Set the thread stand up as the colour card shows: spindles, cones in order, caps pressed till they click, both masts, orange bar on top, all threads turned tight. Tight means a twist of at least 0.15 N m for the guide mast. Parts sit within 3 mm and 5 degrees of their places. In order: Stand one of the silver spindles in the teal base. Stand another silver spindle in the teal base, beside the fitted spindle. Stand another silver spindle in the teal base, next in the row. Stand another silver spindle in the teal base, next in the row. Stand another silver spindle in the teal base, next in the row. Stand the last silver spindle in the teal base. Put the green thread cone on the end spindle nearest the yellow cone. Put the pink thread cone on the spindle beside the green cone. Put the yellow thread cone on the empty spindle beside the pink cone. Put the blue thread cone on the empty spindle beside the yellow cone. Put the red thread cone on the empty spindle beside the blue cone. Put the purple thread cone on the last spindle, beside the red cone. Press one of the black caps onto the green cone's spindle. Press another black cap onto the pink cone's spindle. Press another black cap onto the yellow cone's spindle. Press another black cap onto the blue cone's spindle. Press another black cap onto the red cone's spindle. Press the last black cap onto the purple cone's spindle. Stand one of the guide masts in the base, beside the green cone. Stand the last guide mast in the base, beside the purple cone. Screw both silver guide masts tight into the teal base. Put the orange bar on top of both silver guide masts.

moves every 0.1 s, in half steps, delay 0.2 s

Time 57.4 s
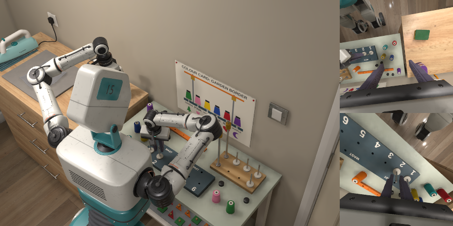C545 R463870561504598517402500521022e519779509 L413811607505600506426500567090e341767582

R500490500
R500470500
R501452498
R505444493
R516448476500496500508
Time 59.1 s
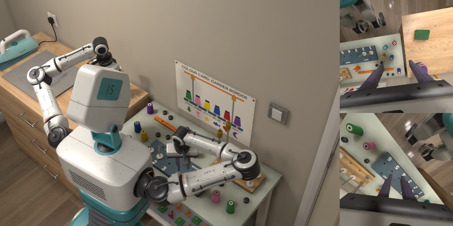C545 R494854519499598518400499500030e547774455 L413811607506600506426500567090e341767582

R600496515498484499500e498514456
R596498535499486497500
R591496552499488497500
R585496561501488498500
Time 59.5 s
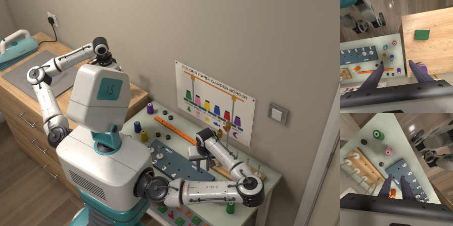C545 R516853517496598517401499488030e548779436 L413811607506600506426500567090e341767582

R581498567501488498500
R578498568501488498500e501490561
R575500570501488498500
R573508569501490498500
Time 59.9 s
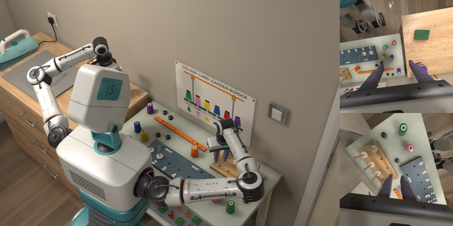C545 R535852529495598517402499478030e549780444 L413811607505600506426500567090e341767582

R569522565501492498500
R553532550501492498500
R529536529
R512528513
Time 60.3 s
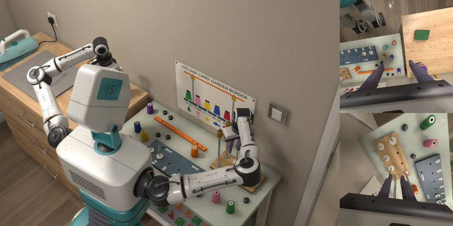C545 R552854544494599516404499471030e548780459 L413811607505600506426500567090e341767582

R503514503
hold
hold
hold
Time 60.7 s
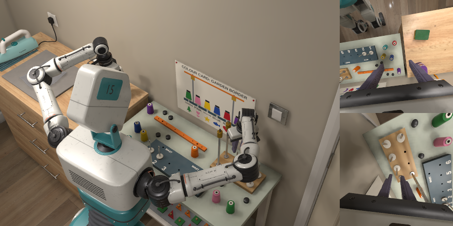C545 R556860548494599516405499469030e548783464 L413811607505600506426500567090e341767582

hold
R499510502503500499500
R497524503e500502500
R497536501
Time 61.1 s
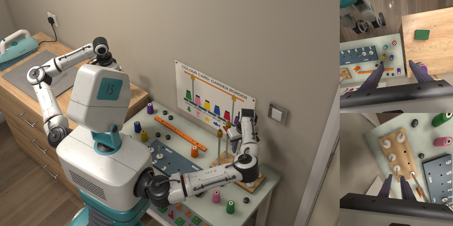C545 R556860548494598516405500469030e548783463 L413811607506600506426500567090e341767582

R497538501
R500534500
R500522500
R500512500
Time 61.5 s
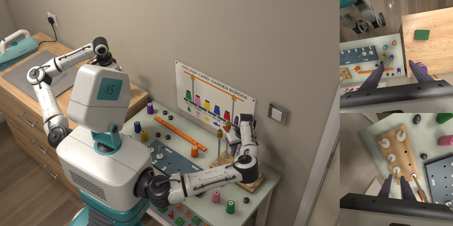C545 R555868548494598517405500469030e548785464 L413811607505600506426500567090e341767582

hold
hold
R500498500500500500470
hold
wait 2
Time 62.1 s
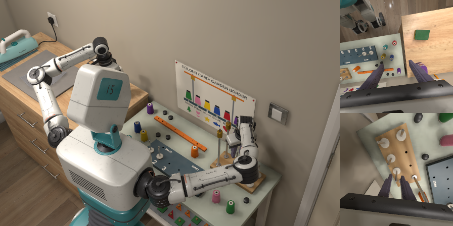C545 R555870548495598517405500469030e548786464 L413811607506600506426500567090e341767582

hold
hold
R500498500
R500486500
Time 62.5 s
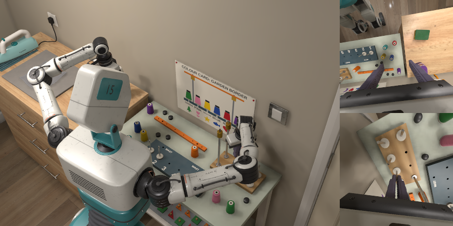C545 R555870548495598517405500469006e548786464 L413811607505600506426500567090e341767582

R498472499
R493454495
R484444487500502500500
R460448466500506500500e502470462
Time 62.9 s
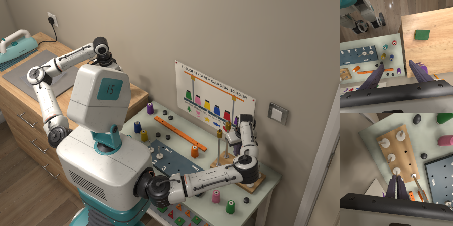C545 R555866548495598517405500469006e548785464 L413811607505600506426500567090e341767582

R437460448497508501500e503472445
R424478437497508501500e503486439
R419494434499510502500e502498442
R413504439499510502500e500502452
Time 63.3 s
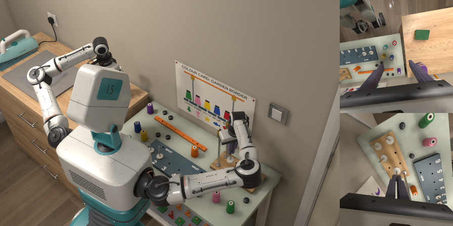C545 R545855540496598517404501473006e548780455 L413811607506600506426500567090e341767582

R407506447499510502500e498496467
R403506463499512502500e499494493
R399506478497512501500
R398508497497512501500
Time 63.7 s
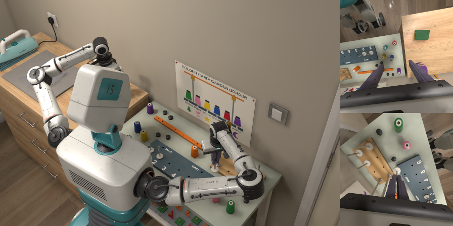C545 R525856527497598518402501481006e548779444 L413811607505600506426500567090e341767582

R398508517499512502500
R403506536501512503500e484478597
R408504551501512503500e472476612
R414504562499512502500e464482615
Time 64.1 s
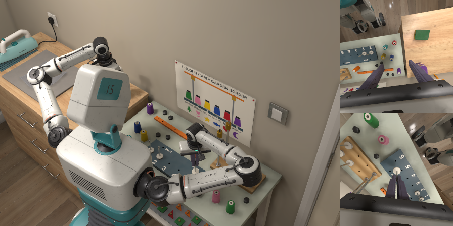C545 R502857528499598517400501490006e548776455 L413811607505600506426500567090e341767582

R420506569501510503500e455492611
R425512569502510501500
R432516561502508501500
R452522543502506501500
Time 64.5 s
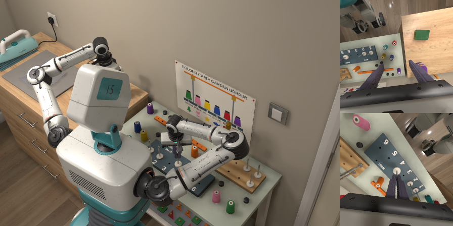C545 R484859542500599517400500499006e540772480 L413811607505600506426500567090e341767582

R475524524
R492518510
hold
R502500501
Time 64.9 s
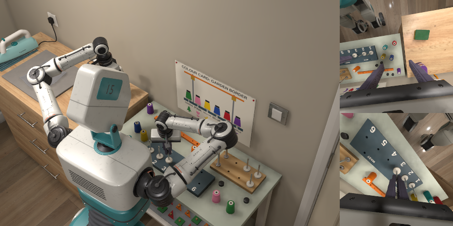C545 R474864550501598517400500503006e532775495 L413811607505600506426500567090e341767582

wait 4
R500500500
R499504502
R500506504
R500506504
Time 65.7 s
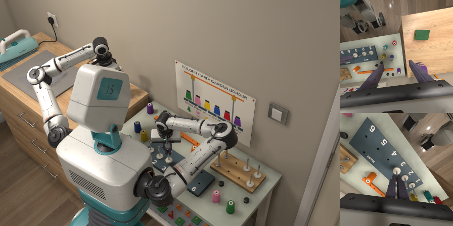C545 R475864551501598518400500503006e532775495 L413811607505600506426500567090e341767582

R501506503
R499506502
R500506500
R500506500
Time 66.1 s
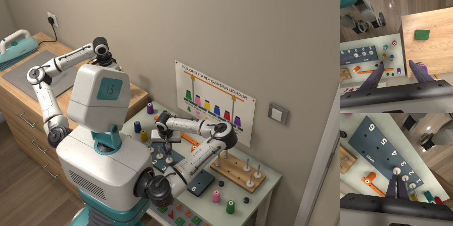C545 R475866551501598518400500503006e531776496 L413811607505600506426500567090e341767582

R500506500
R500508500
R500510500
R500512500
R500508500
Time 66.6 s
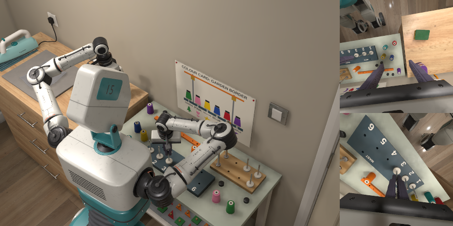C545 R475866551500598518400500503006e531777496 L413811607506600506426500567090e341767582

R500508500
R502508501
R502508501
R500506500
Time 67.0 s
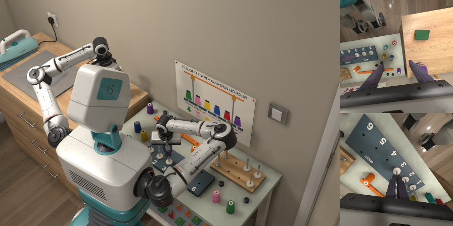C545 R475869551501598518400500503006e531778497 L413811607505600506426500567090e341767582

Re497492501
hold
hold
hold
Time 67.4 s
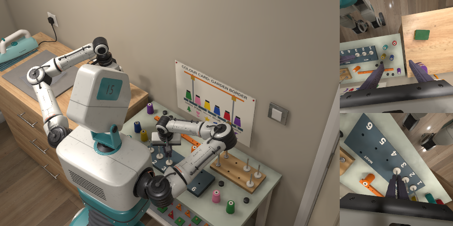C545 R475870551500598518400500503006e531778497 L413811607506600506426500567090e341767582

R500500500
hold
hold
hold
R500500500500500500516
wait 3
R500494500
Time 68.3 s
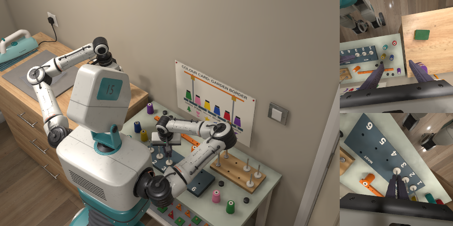C545 R475870551500598518400500503011e531778497 L413811607505600506426500567090e341767582

R500476500
R503458499
R508446497
R525446491498502499508
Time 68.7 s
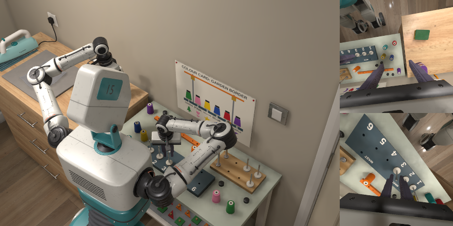C545 R475867551500598518400500503022e531776496 L413811607505600506426500567090e341767582

R556462480496508500500
R582482469496510500500e541492432
R598494462496510500500e542498422
R602500462494510500500e539504421
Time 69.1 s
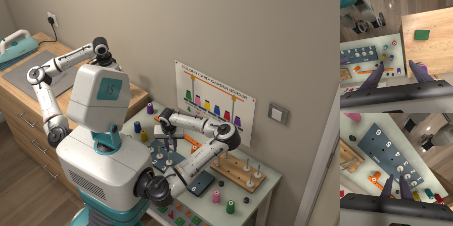C545 R481857549501599516400500506030e535772489 L413811607506600506426500567090e341767582

R602502462494510500500
R602502462494512500500
R601502459494512500500
R600502461494512500500
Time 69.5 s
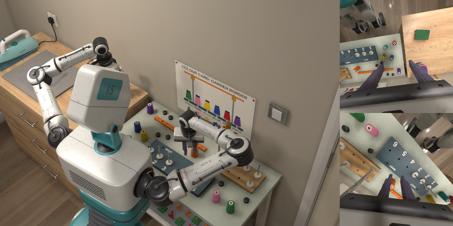C545 R503856540501599513401500513030e544773471 L413811607506600506426500567090e341767582

R600502461494512500500e511512442
R602502462493510501500e507508445
R602502462494510500500e504510452
R600502461494512500500e503510456
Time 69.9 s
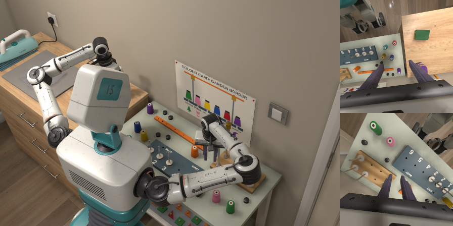C545 R526856531502600508403500522030e548777455 L413811607506600506426500567090e341767582

R599500463496512500500e502510464
R599502463496510500500e502512475
R597506464494510500500e500510483
R584510469494510500500e500506494
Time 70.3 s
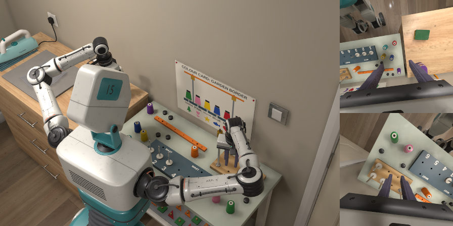C545 R548857523501600504405499530030e549779445 L413811607506600506426500567090e341767582

R557516478
R531520487498504499500
R513512495
hold
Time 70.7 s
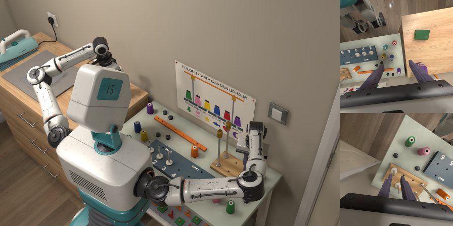C545 R566859516500600500407499536030e549781443 L413811607506600506426500567090e341767582

hold
hold
hold
R499512502
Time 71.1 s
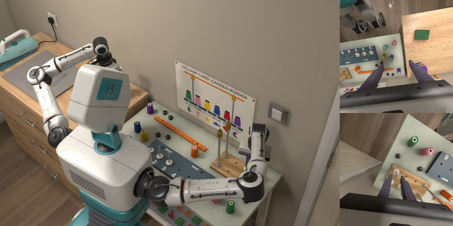C545 R567861515500600500407500537030e549782443 L413811607506600506426500567090e341767582

R499524502
R500534500
R500538500
R500532500
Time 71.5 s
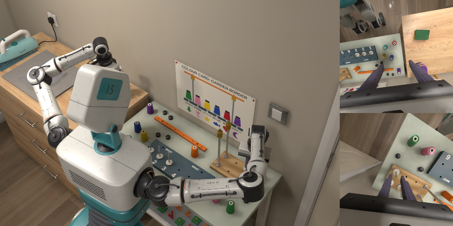C545 R567864515500600500407500537030e549783444 L413811607505600506426500567090e341767582

R500522500
R500510500
hold
hold
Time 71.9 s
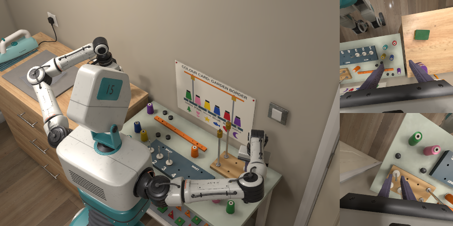C545 R567870515500600500407500537030e549785444 L413811607505600506426500567090e341767582

R500500500500500500470
hold
hold
hold
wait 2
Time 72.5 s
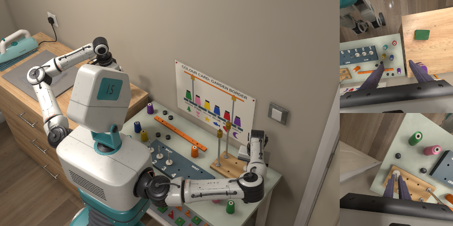C545 R567870515500600500407500537006e549785445 L413811607505600506426500567090e341767582

R500492500
R500480500
R494466504
R483456506
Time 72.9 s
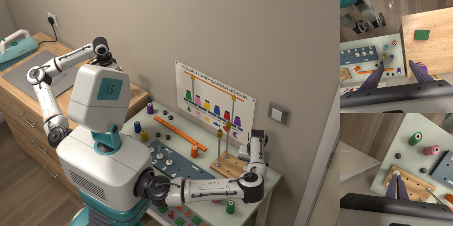C545 R567869515500600500407500537005e549785444 L413811607505600506426500567090e341767582

R459458511e497478501
R429470521
R409484528
R402494529
